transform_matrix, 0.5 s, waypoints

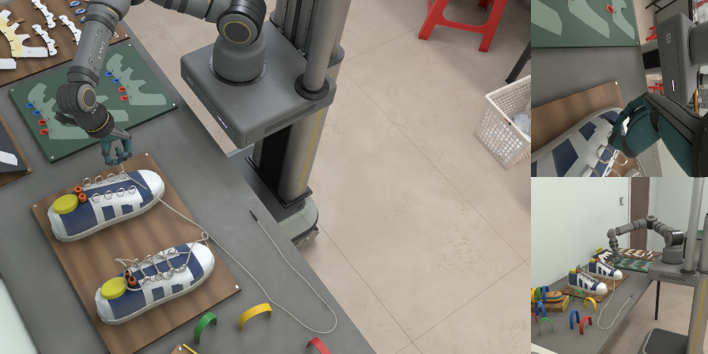R 452 96 897, 27 45 -85, -91 -16 -38, 0, tips 15 32 90, 16 46 91, 5 37 56. Base. Camera 723 892 2103, -38 -41 -83, -82 57 9
matrix: 0.309 -0.912 0.272 0.452 -0.876 -0.162 0.454 0.096 -0.370 -0.378 -0.849 0.897; gripper: 0.000; thumb: 0.015 0.032 0.090; index: 0.016 0.046 0.091; middle: 0.005 0.037 0.056
base: 0.000 0.000 0.000

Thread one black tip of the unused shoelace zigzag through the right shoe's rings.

matrix: 0.795 -0.585 0.157 0.454 -0.606 -0.776 0.175 0.093 0.020 -0.234 -0.972 0.945; thumb: 0.016 0.038 0.087; index: 0.017 0.040 0.088; middle: 0.005 0.038 0.053
